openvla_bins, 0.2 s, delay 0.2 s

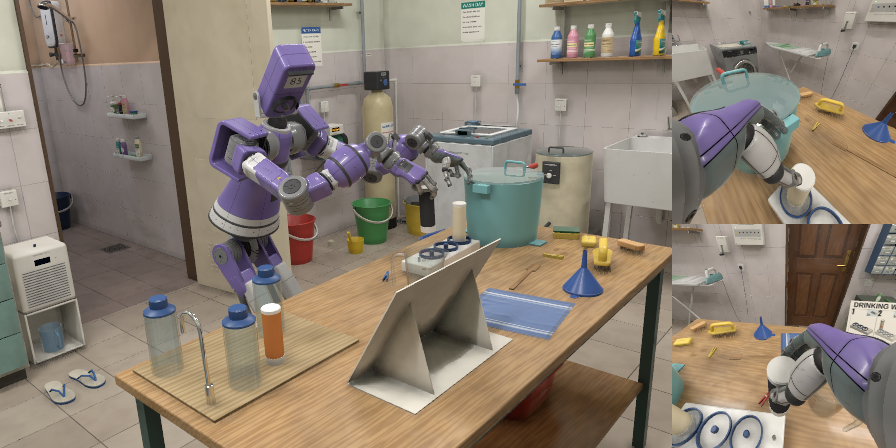R 283 -99 1911, 46 70 55, 62 19 -76, 40, tips 15 18 124, 23 73 125, 6 74 125, -10 43 56. L 441 -152 2176, 23 93 -28, -94 14 -32, 65, tips 15 -7 125, 24 -86 126, 6 -86 126, -10 -40 64. Base. Camera 742, -5 -96 -28

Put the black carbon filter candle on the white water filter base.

150 128 168 127 103 120 68 128 128 128 128 128 128 128 128 128 128 128 128 134 105 140 127 115 124 172 128 128 128 128 128 128 128 128 128 128 128 128 128 128 128
